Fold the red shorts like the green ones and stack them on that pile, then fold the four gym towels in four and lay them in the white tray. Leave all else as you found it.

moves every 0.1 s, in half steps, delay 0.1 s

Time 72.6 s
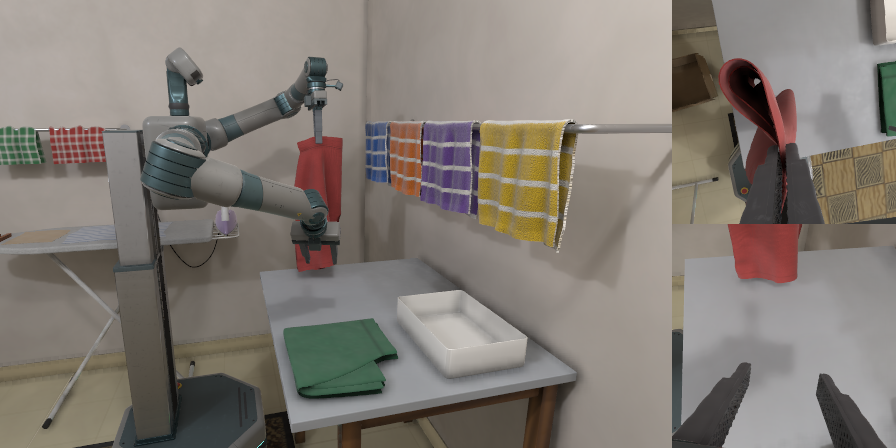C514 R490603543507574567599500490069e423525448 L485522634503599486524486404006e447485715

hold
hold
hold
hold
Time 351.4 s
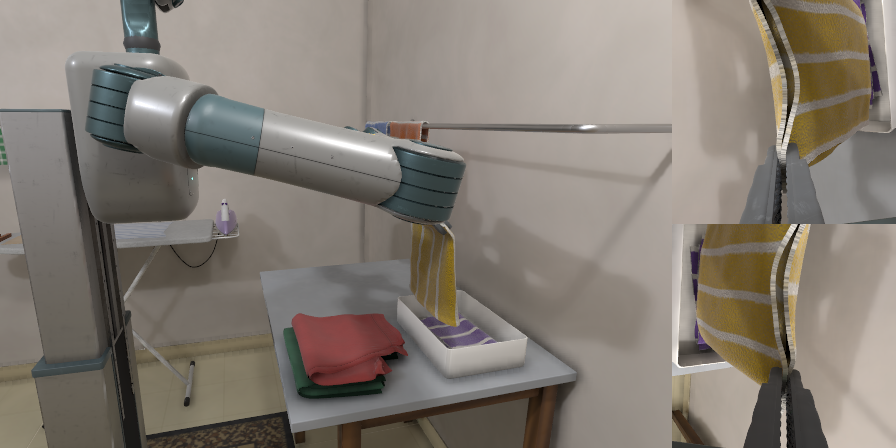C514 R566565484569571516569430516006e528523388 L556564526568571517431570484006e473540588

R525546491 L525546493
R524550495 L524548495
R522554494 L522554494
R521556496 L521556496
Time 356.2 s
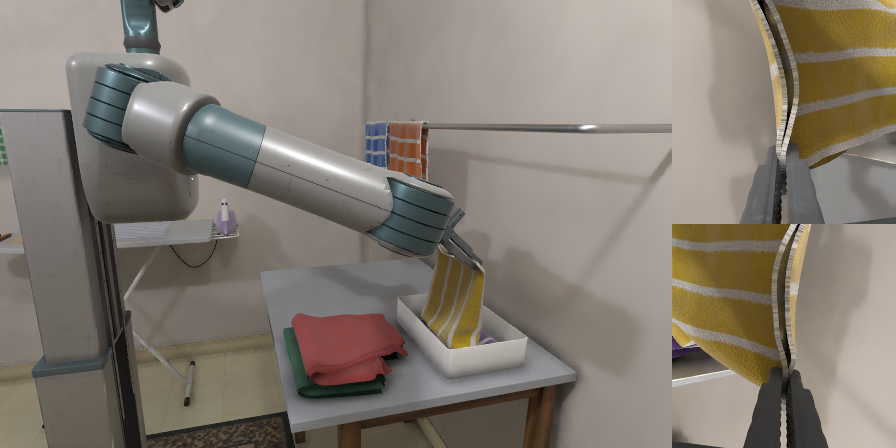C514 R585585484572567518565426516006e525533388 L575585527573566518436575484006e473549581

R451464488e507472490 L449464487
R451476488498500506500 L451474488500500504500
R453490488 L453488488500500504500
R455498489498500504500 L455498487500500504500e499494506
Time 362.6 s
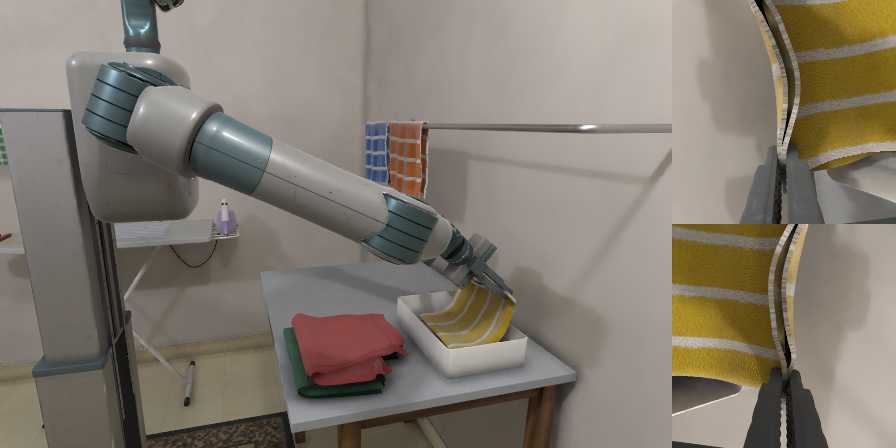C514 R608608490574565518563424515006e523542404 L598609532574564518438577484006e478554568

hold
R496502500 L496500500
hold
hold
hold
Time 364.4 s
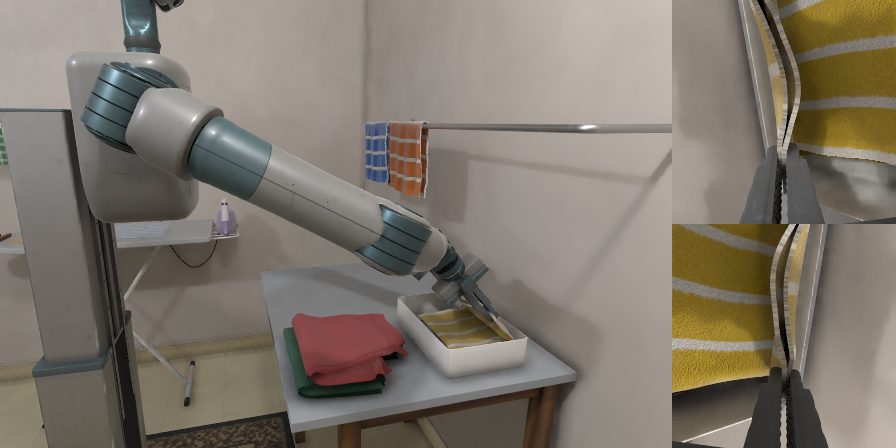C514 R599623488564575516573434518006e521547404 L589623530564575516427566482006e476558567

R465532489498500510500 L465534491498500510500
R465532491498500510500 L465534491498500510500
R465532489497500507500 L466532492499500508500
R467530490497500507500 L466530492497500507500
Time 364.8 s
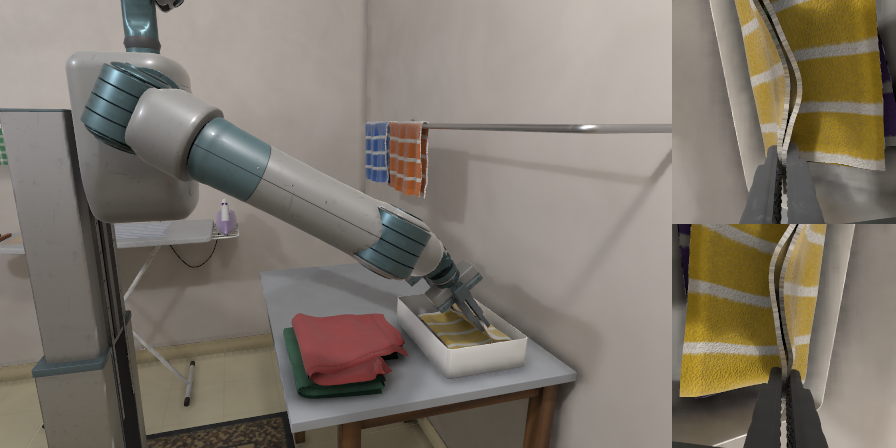C514 R594628487560578515576438518006e520548403 L584628529560578515424562482006e474560567

R467530490498500506500 L466530492498500506500
R466528492 L466526492498500506500e493506506
R466524492498500504500 L468522493e496504505
R471520492 L471518492
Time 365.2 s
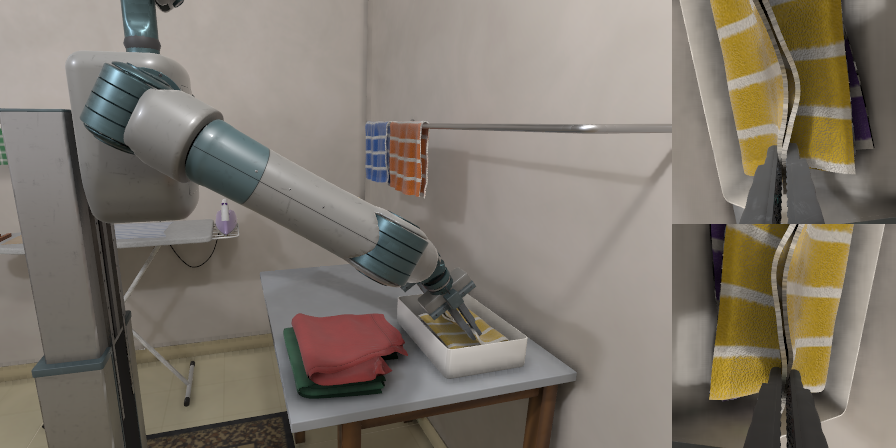C514 R588633485557581514579441519006e519550402 L578634528557581514421558481006e472562568

R473518493 L471518492499500502500
R475516493501500503500 L475516493
R476514494 L476514494
R485508496 L485510496501500503500
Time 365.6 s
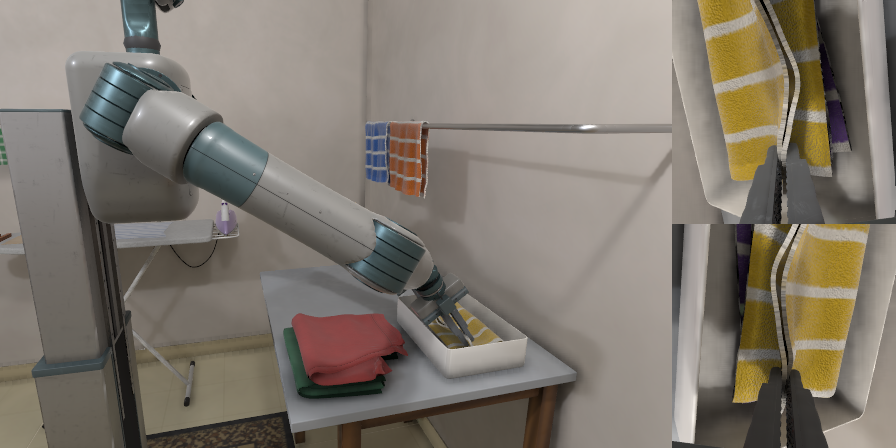C514 R584637484556582514579442519006e518552400 L573637526556582514420557481006e470564569

hold
hold
hold
hold
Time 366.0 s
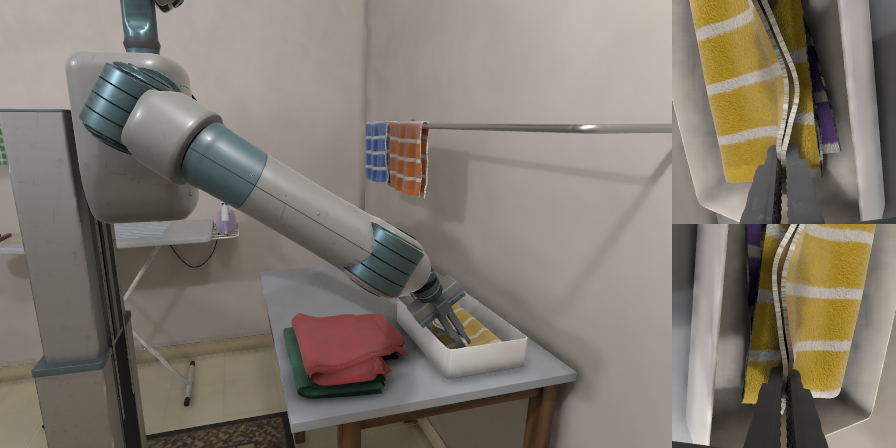C514 R582638484556582514580443519006e517553399 L572638526555582514420557481006e470564569

R500500500498500499510 L500498500498500499503
R502498501498500499512 L502496501499500497512
R504496502 L506494502
R506494502500500500508 L506494502501500498508
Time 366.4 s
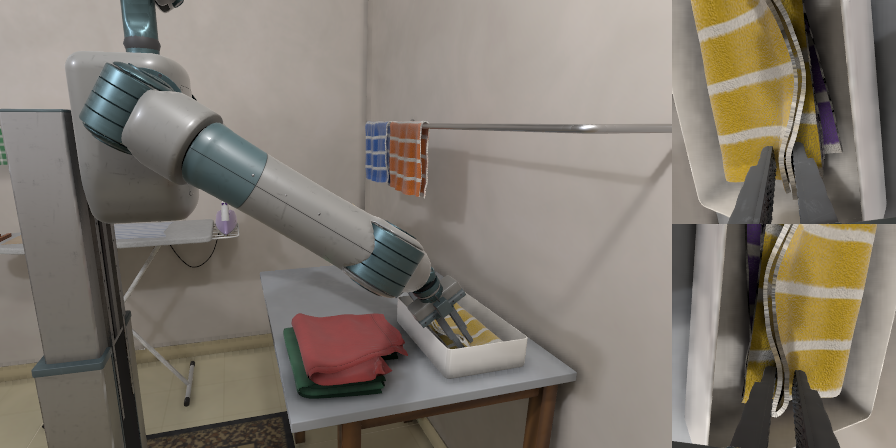C514 R582637484556582513580443520018e517553400 L572637526556582514420557481018e470564569

R506494502 L506494502
R504494502500500500503 L504492502
R496486500 L497486501
R488476497500500500503 L490476498498500499506
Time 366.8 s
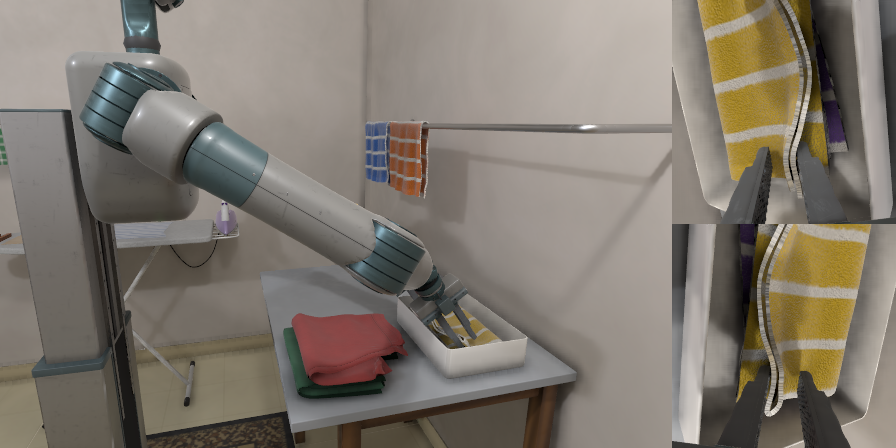C514 R583636484556582513580443520029e518552400 L573636526556582514421558481026e470564569

R483466495 L483466495
R479460493500500500503e512476483 L476460494500500500503
R475456493e512474481 L473454493
R471452492500500500503e512472481 L471452492500500500503
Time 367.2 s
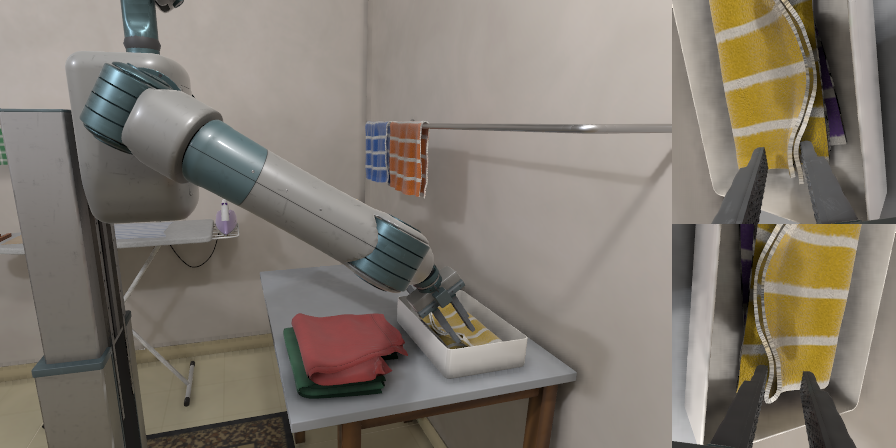C514 R581630483556582513580443520035e519550397 L570630526556582513421558481035e469562572

R469448491 L469448491
R465446489500500500503 L467446490500500500503
R463444491 L463444491
R461442490500502500503 L461442490500500500503
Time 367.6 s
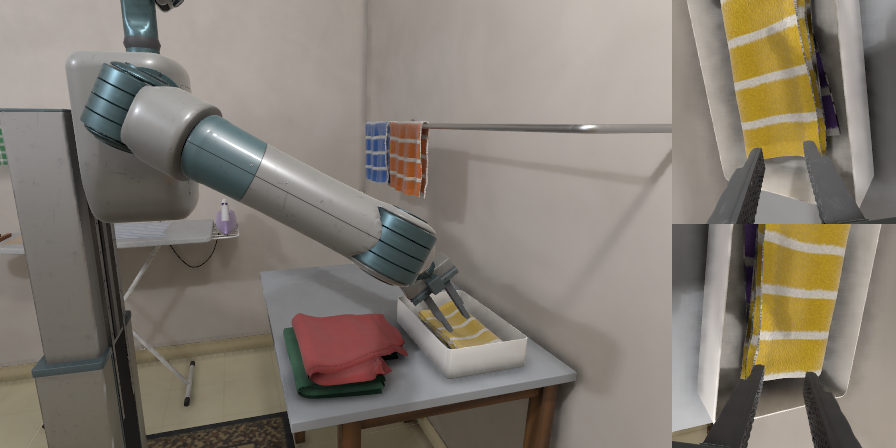C514 R575622482556582514580443520041e520546393 L565621524556582513421558481041e468560576

R461442490 L461442490
R460442492 L461442490
R462444492 L461444494
R464444493499500497504 L463444495501498498504
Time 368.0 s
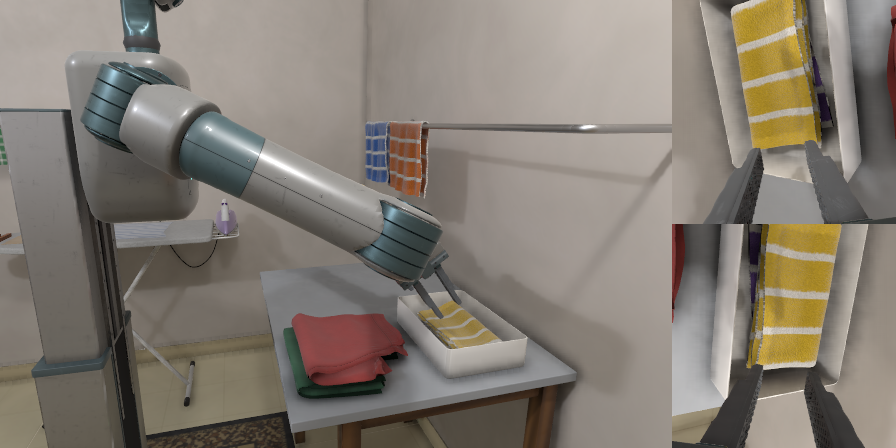C514 R569611481556582513580443519044e521542389 L559611523556582513421558481044e467558580

R467444497 L466444498e505476519
R468446497 L469446502502500496500
R472450499501500498500e511472496 L472450503
R474454500502500496500e510474498 L472456503
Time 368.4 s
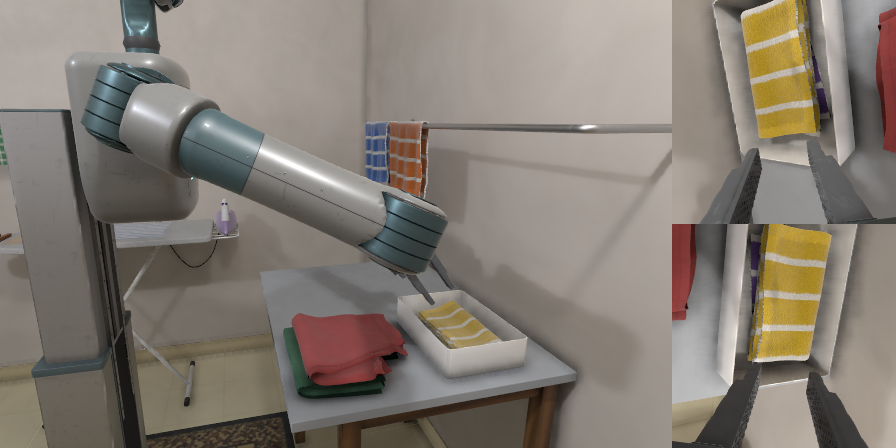C514 R564603480557581513579442519048e522539387 L554603523557581514422559480048e467555583

R478460501 L477460503501500498500
R480466500501500498503 L479466504501500498503
R487478501 L486478503
hold
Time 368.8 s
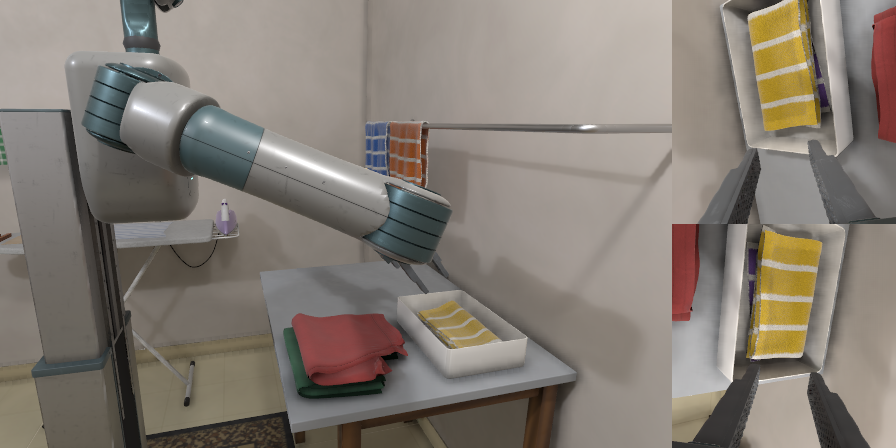C514 R560595480558580514578440519051e524536386 L550595524559580514422560481051e466552586

hold
R498500499 L498500499
hold
L498500499
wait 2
B500502500
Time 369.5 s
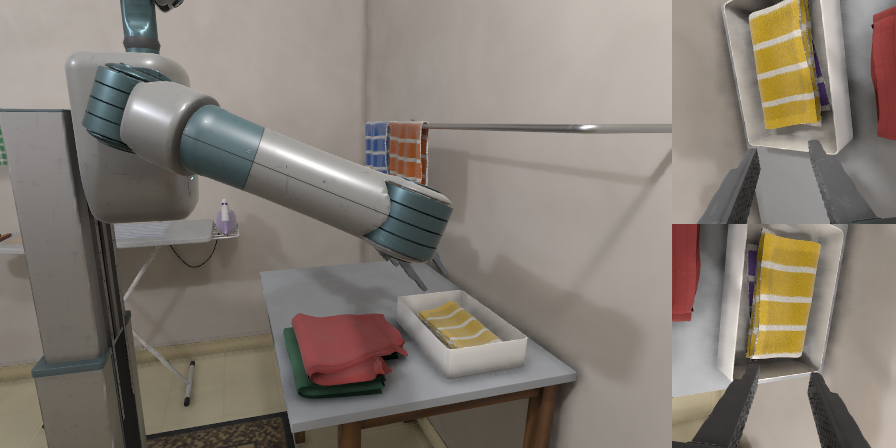C514 R560594480558580514578440519051e524535386 L549594524559580514422560481051e466552587

B500509500
B500520500
B500531500
B500541500
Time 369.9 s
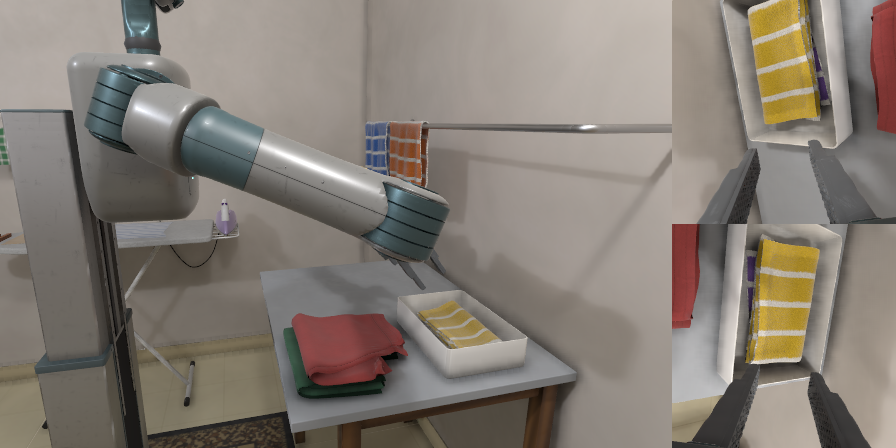C514 R559594484558580514578440518051e523535390 L548594528558580514422560481051e466552590

B501549500
B501556500
B501561500
B500565500
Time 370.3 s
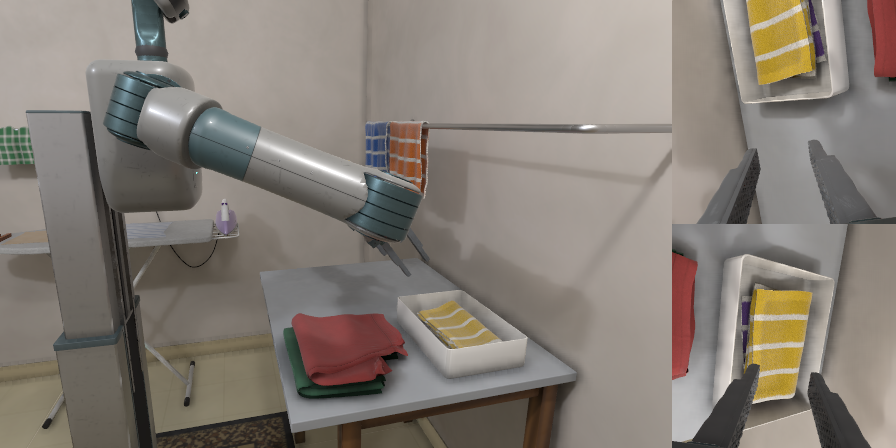C514 R554594507558580514578440519051e519535410 L543594551558580514422560481051e461552610

B500567500
B500568500
B501567500
B501564500
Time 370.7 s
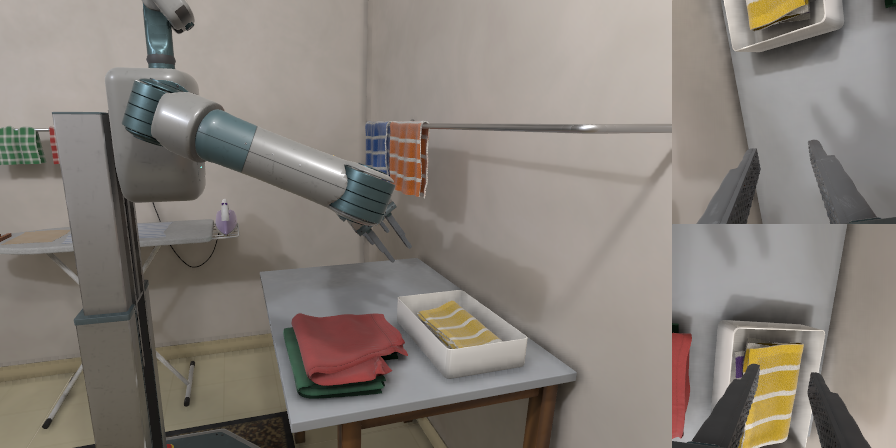C514 R548594532558580514578440519051e512535438 L537594575559580514422560481051e455552638

B501559500
B500553500
B500546500
B500537500
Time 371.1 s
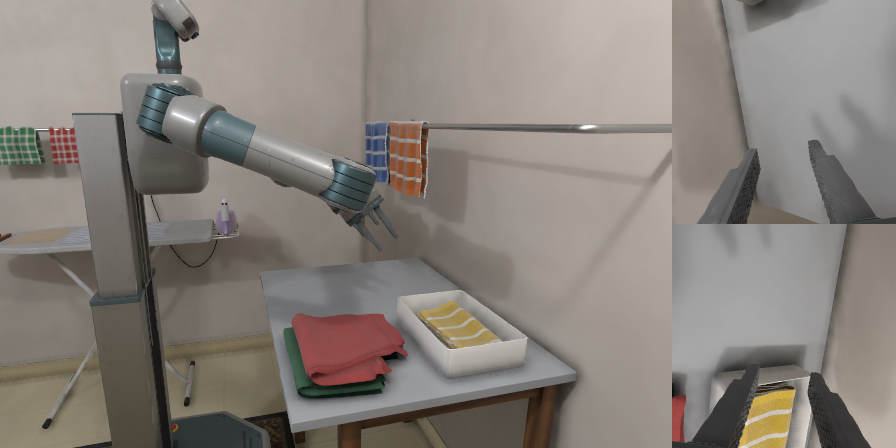C514 R542594558558580514578440519051e506535463 L532594601559580514422560481051e449552663

B500527501
B500517501
B500507500
hold
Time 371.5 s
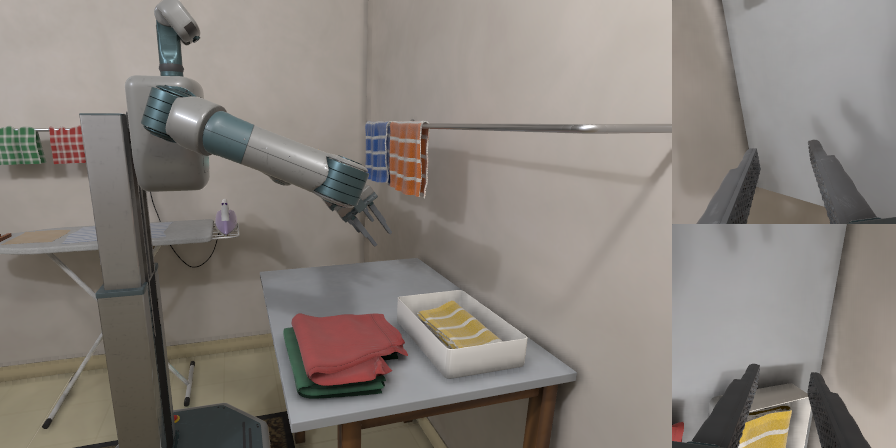C514 R539594571558580514578440519051e503535476 L528594614559580514423560481051e446552676

hold
hold
hold
hold
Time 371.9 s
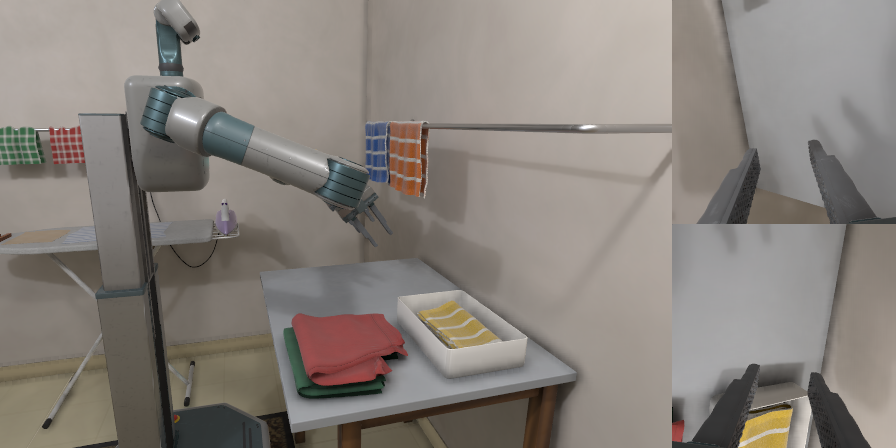C514 R539594569558580514578440519051e503535476 L529594612559580514422560481051e446552676

hold
hold
hold
R494480498 L494480498
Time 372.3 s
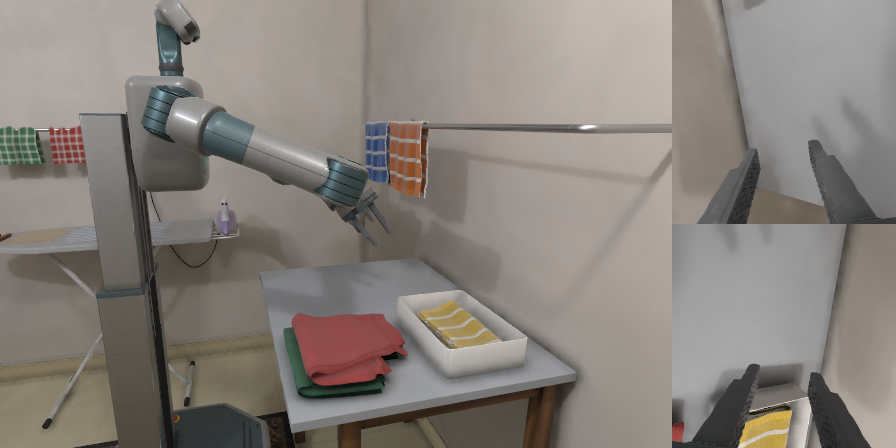C514 R539594570558580514578440519051e503535476 L529594613559580514422560481051e446552676

R490458498 L489458500
R486436496 L487434501499500502500
R485426496499500502500 L484424502
R486414496 L485414500
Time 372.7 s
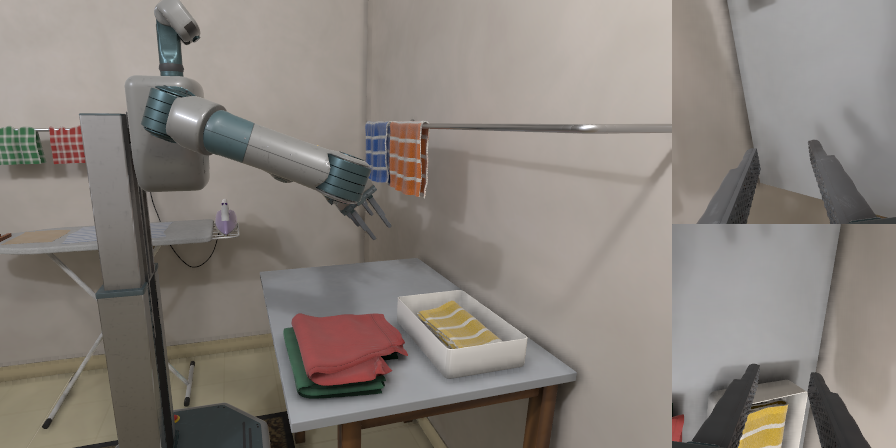C514 R538587569558580514578440519051e504532476 L527587613558580514422560481051e447550677

R488408497 L487408501501500503500
R488400497499500502500 L488400502
R490394498e517428505 L488394502501500503500e535432504
R490388498498500504500 L489388504e537398516
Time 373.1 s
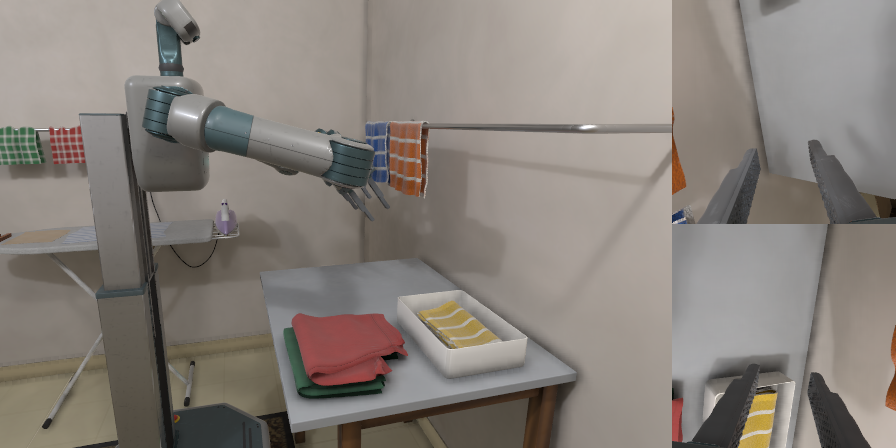C514 R536573569557581514579441519051e507524476 L526573614557581514422559481051e451542678

R492382499 L491384505498500504500e535364524
R494380499500500504500 L492380508499500506500e532334527
R496376498499500506500 L492376508499500508500e523324523
R500372500499500508500 L496370509498500510500e512338518
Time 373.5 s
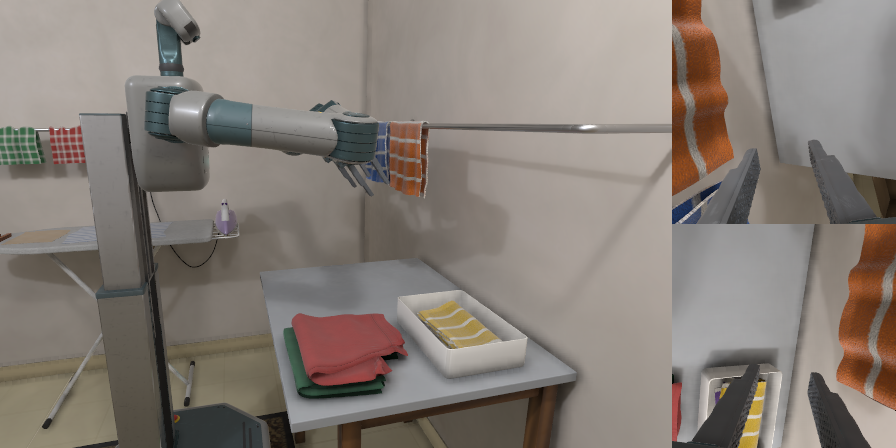C514 R535551569555582514580443519051e509511477 L524551615556582514420557481051e457522681

R504368502496500509500e503382512 L500368511496500509500e504350511
R507366505496500509500e500378515 L503366512496500509500e498364504
R510368507495500511500e494374515 L506370516498500510500e494368498
R514370508498500510500e488378517 L513368516497500512500e494380489
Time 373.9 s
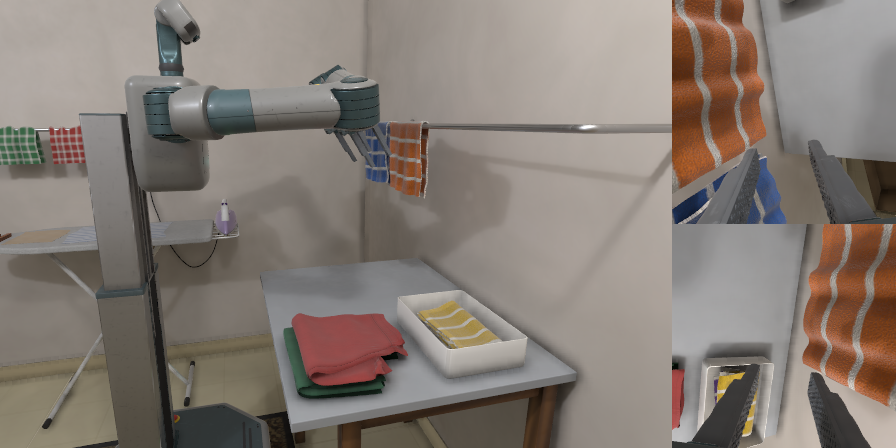C514 R536528569551585512583448520051e510494479 L525528617551585512417552480051e458496683

R518376508498500510500e487392520 L517376516497500512500e494394482
R523384508498500510500e484410526 L520384513497500512500e493398480
R527390509497500512500e481406529 L527390514498500510500e495406472
R538396512496500514500e479412539 L539394515497500512500
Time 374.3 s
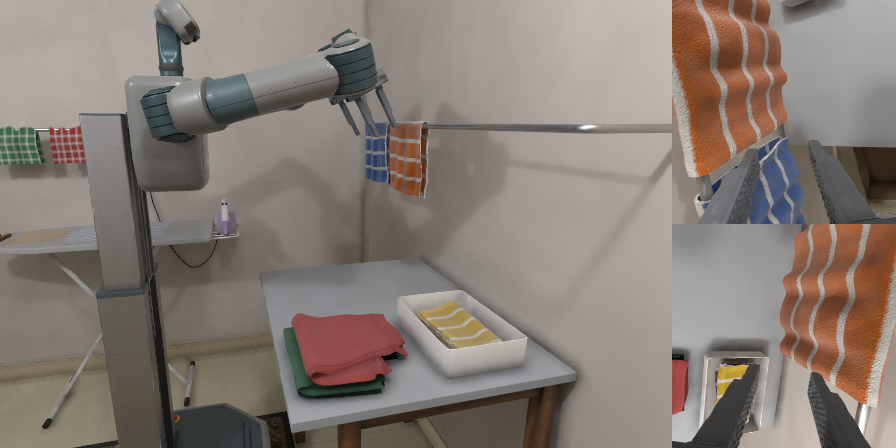C514 R540507571545589511586454521051e508475482 L528507619544589511414546479051e457477681

R552402516496500514500e480424552 L551402518496500514500e511424450
R562422518498500514500 L561422520496500515500e516430442
R570448519498500514500 L567448520496500514500e522446438
R571476517496500514500 L569476521496500514500
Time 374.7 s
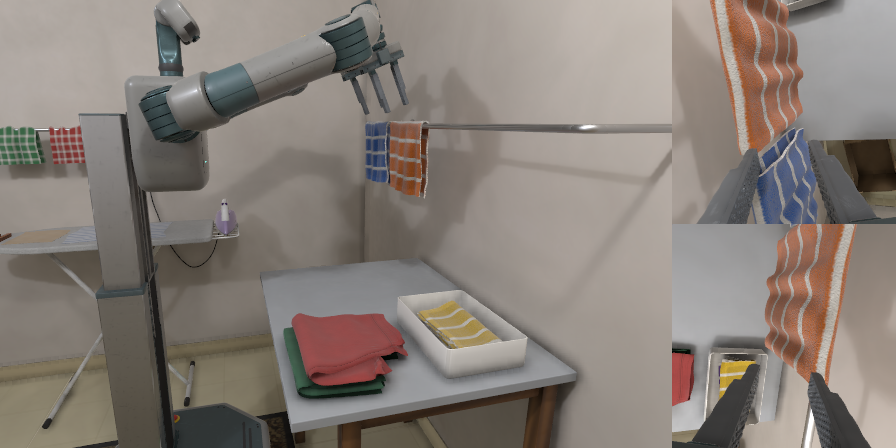C514 R549491574536593509590462522051e505462490 L537491623536593509410537479051e458463674

R571498517496500514500 L570498519496500514500
R567514516496500514500 L566514518496498514500
R559522514497500512500 L559522514497498512500
R537520509497500507500 L537520509499500508500
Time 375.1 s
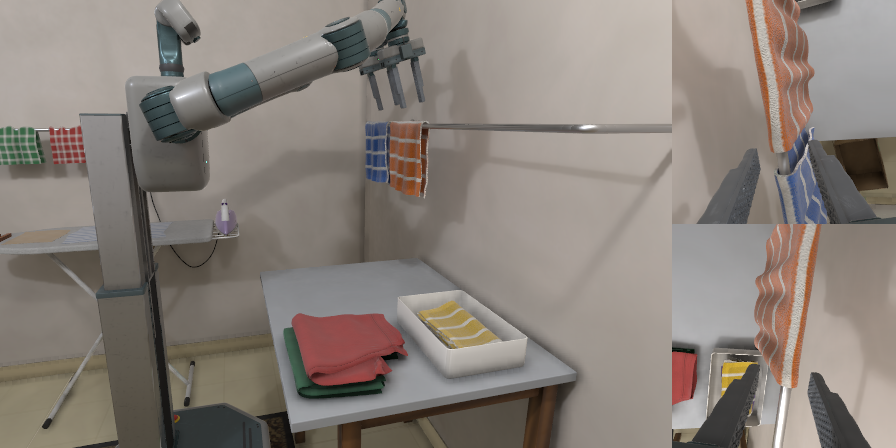C514 R562490577527596507593472523051e505460502 L550490626527596506407528477051e463460664

R516514503
hold
hold
R496500498 L496500498
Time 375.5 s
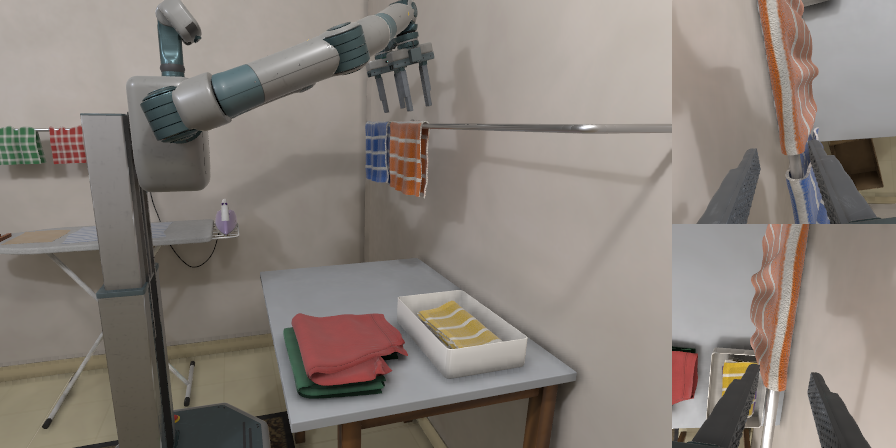C514 R566492578525597506594475523051e504461508 L554492627525597506406525478051e466461659

hold
hold
hold
L496502498
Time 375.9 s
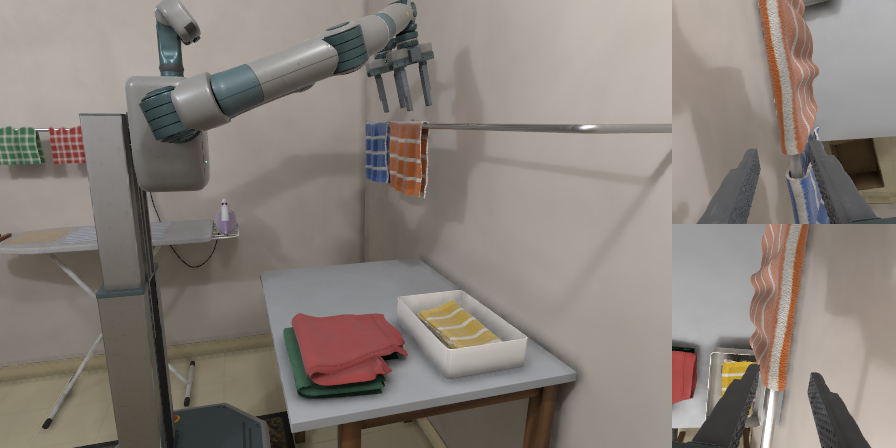C514 R566492578525597506594474523051e504461508 L554492627525597506406526478051e466461658

hold
R491500496 L491500496
hold
L494502498
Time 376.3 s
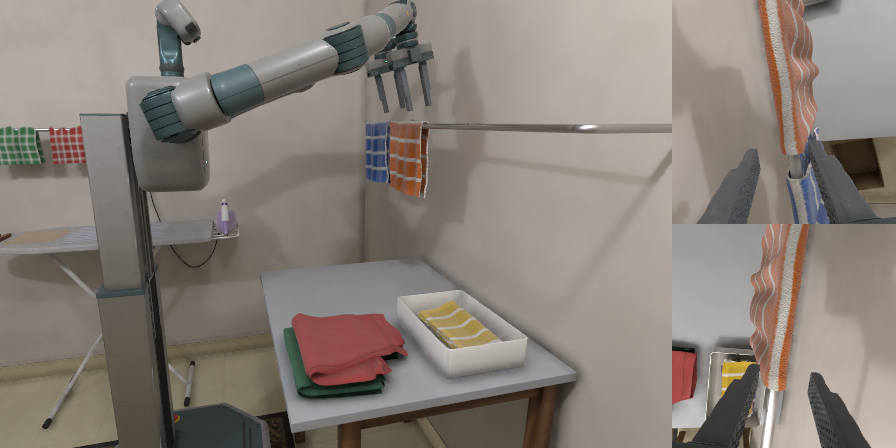C514 R566492578525597506594474523051e504461508 L554492627525597506406526478051e466461659

hold
hold
R497512497 L497512497
R498522495499500502500 L499520493499498502500
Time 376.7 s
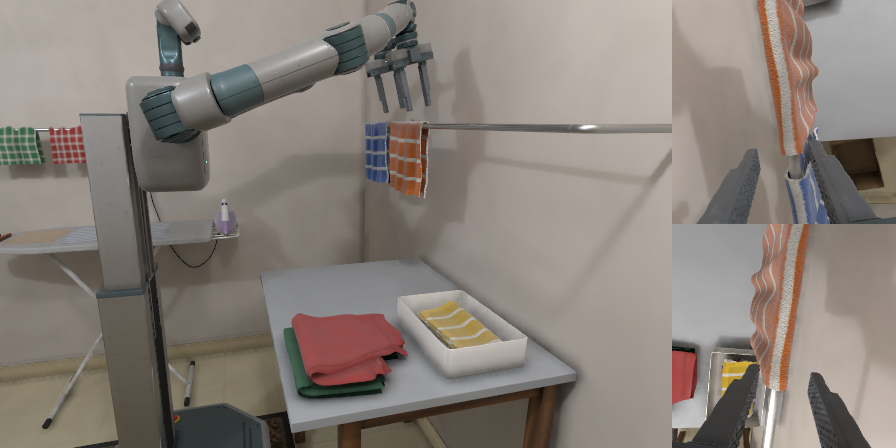C514 R565492578525597506594474523051e504461508 L553492627525597506406526478051e466461659

R501532494499502506500 L499532491498498504500
R503538493 L502540490499500506500
R504544495499500506500 L503546493499500506500
R504548495498500506496 L503546493498500506496
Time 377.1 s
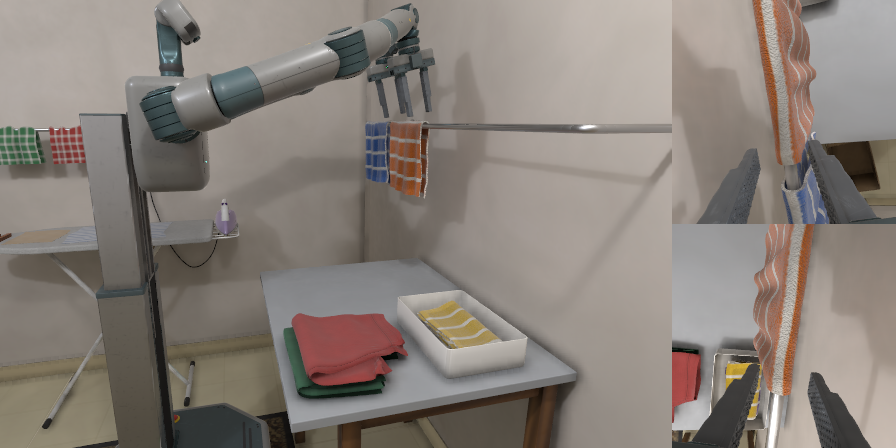C514 R566498577522597506595477522051e505464507 L554498625523597506406523477051e467463658

R503548497 L504546495
R504544500499500502495 L503544499499500502500
R504540502 L504540502e509514493
R502532501 L502534501
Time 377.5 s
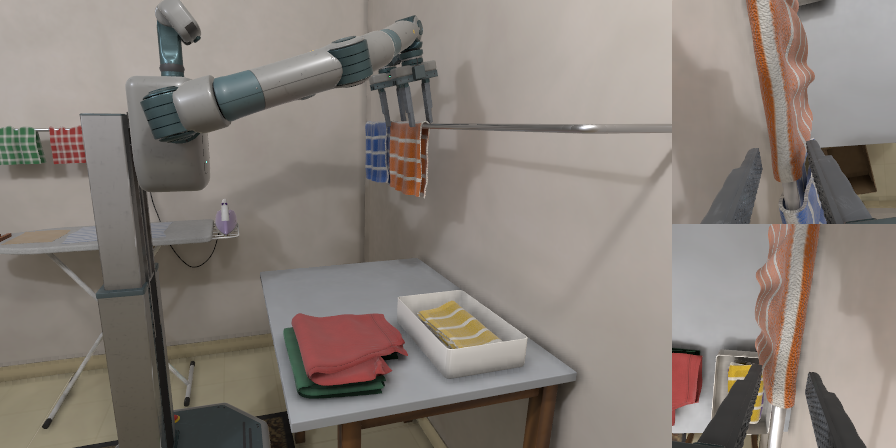C514 R567505577520598505595479523046e507469507 L555504625520598505405521477047e469468658

R500522500 L500522500
L498510499
hold
hold
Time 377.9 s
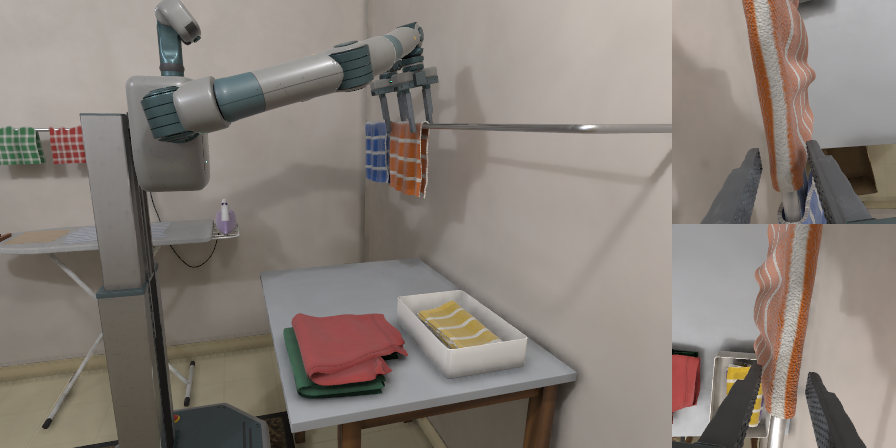C514 R568509577520598505595479523046e508471507 L556509625520598505405521477047e469469659

hold
hold
hold
L498500499
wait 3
R496500498500500500497 L496500498500500500497
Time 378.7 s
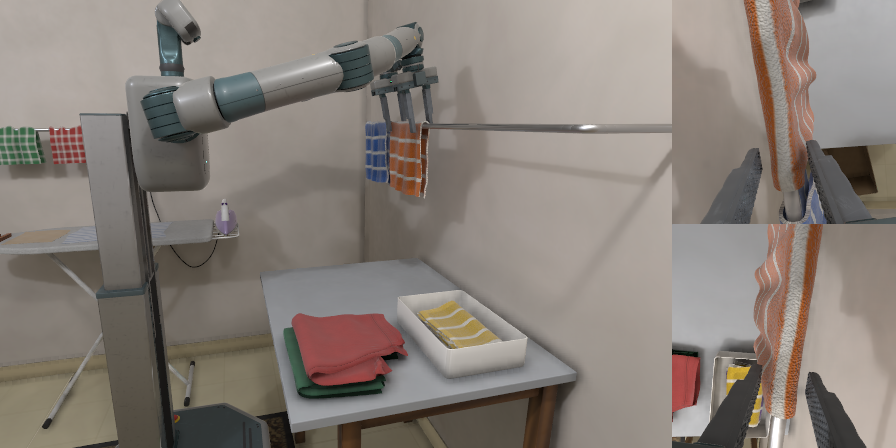C514 R568509577520598505595479523046e508471507 L556509625520598505405521477047e469469659

hold
R496500498500500500497 L496500498500500500497
hold
R496500498500500500497 L496502498500500500497
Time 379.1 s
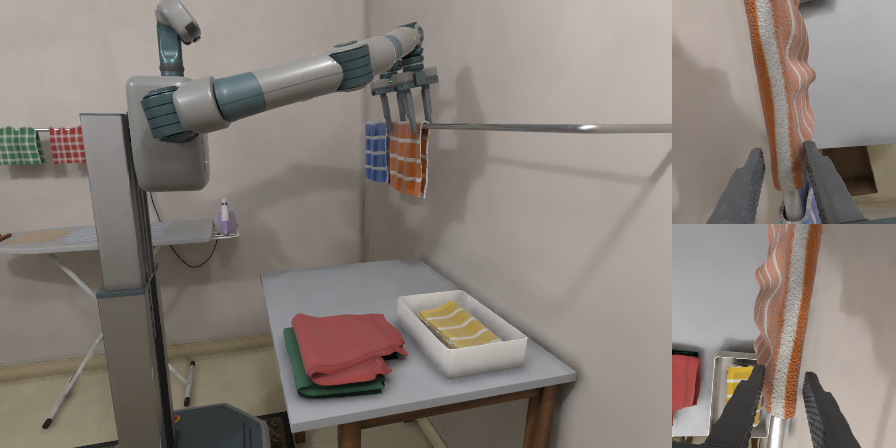C514 R568509577520598505595479523040e508471507 L556509625520598505405521477041e469469659

hold
R496502498500500500497 L496502498500500500497
hold
R496502498500500500497 L496500498500500500497
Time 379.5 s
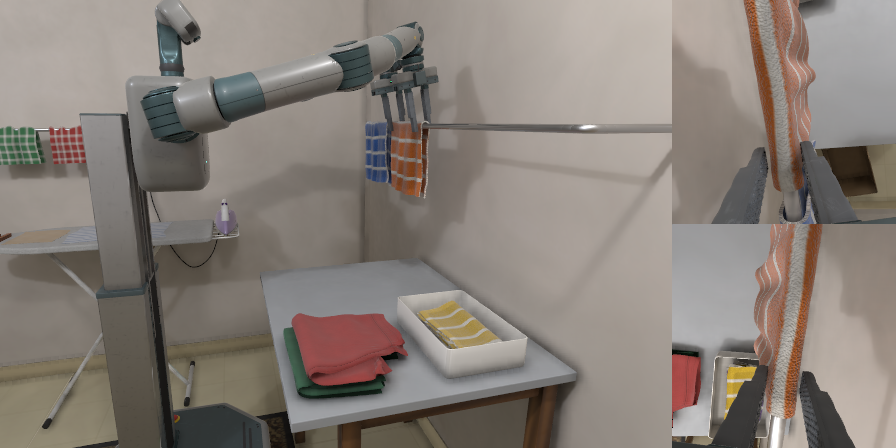C514 R568509577520598505595480523034e508471507 L556509625520598505405521477035e469469659

hold
R496500498500500500497 L496500498500500500497
hold
R496500498501500498497 L496500498500500500497
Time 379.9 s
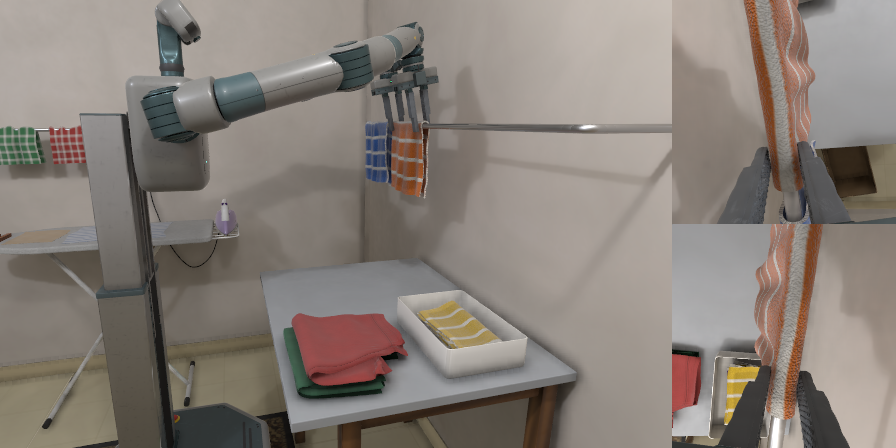C514 R568509577520598505595480523028e508471507 L556509625520598505405521477029e469469659

hold
R496502498500500500497 L496502498501500498497
hold
R496502498500500500497 L498502499500500500497
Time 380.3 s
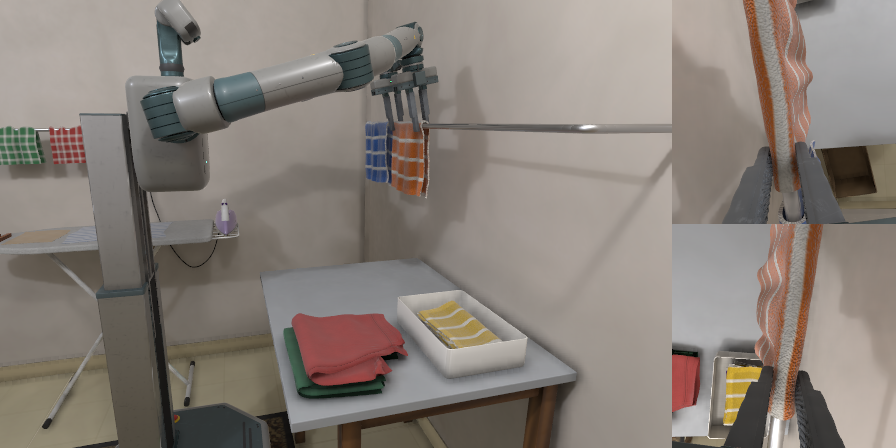C514 R568509577520598505595479523023e508471507 L556509625520598505405521477024e469469659

L498500499500500500500
L498500499500500500497
hold
hold
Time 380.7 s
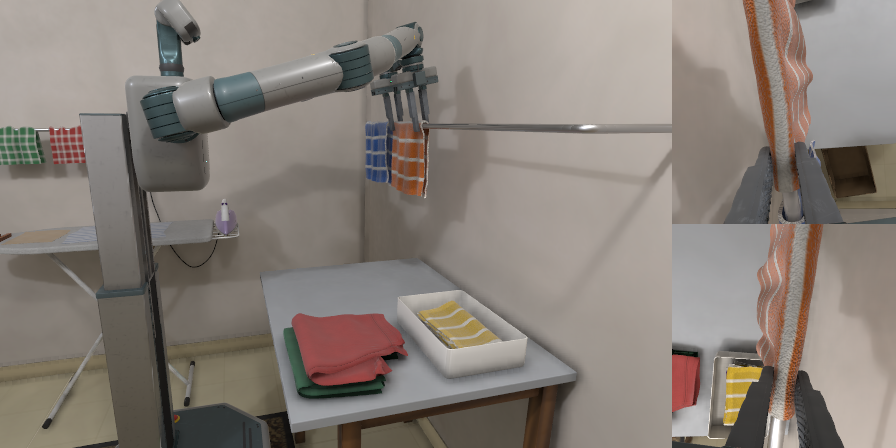C514 R568509577520598505595479523022e508471507 L556509625520598505405521477022e469469659

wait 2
R496498498e495488511 L496498498
R494494498 L496494498
R494490498 L494490498
R494488498 L494488498
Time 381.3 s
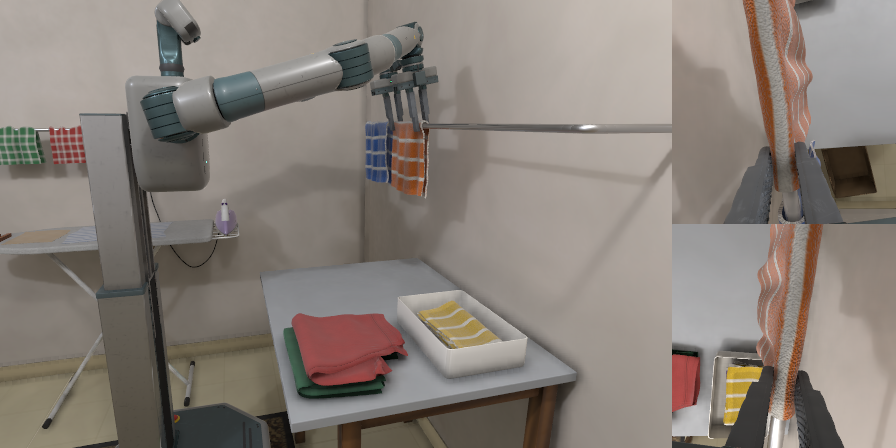C514 R568509577520598505595479523022e507470507 L556509625520598505405521477022e469469659

R494488498 L494486498
R494488498 L494486498
R494488498 L494486498
R494488498 L494488498
